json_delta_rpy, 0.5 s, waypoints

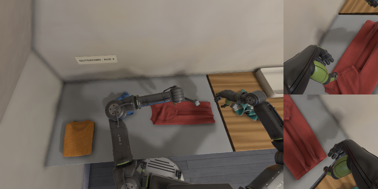R 576 -226 127, -10 -7 -99, 77 63 -12, 32, tips 15 23 124, 21 70 125, 4 70 126, -12 70 122, -28 73 110. L 527 53 143, -10 2 -99, -97 22 10, 32, tips 15 -23 124, 21 -70 126, 4 -70 125, -13 -71 121, -28 -72 109. Base. Camera 121 188 920, 45 10 -89, 22 -98 0

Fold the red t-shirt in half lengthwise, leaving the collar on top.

{"right": {"position": {"x": 1.4, "y": -2.8, "z": 2.2}, "rotation": {"roll": 0.8, "pitch": -1.2, "yaw": 1.6}, "thumb": {"thumb_x": -0.1, "thumb_y": -0.6, "thumb_z": -0.3}, "index": {"index_x": 0.1, "index_y": 0.4, "index_z": 0.0}, "middle": {"middle_x": 0.0, "middle_y": 0.0, "middle_z": -0.5}, "ring": {"ring_x": 0.0, "ring_y": 0.1, "ring_z": 0.0}, "little": {"little_x": -0.2, "little_y": -0.4, "little_z": -0.2}}, "left": {"position": {"x": -0.2, "y": -5.1, "z": 3.3}, "rotation": {"roll": -0.2, "pitch": -1.0, "yaw": -1.4}, "thumb": {"thumb_x": 0.0, "thumb_y": -0.1, "thumb_z": 0.0}, "index": {"index_x": 0.0, "index_y": -0.7, "index_z": 0.1}, "middle": {"middle_x": 0.0, "middle_y": 0.1, "middle_z": 0.0}, "ring": {"ring_x": 0.0, "ring_y": -0.3, "ring_z": 0.3}, "little": {"little_x": -0.4, "little_y": 0.3, "little_z": 0.1}}}
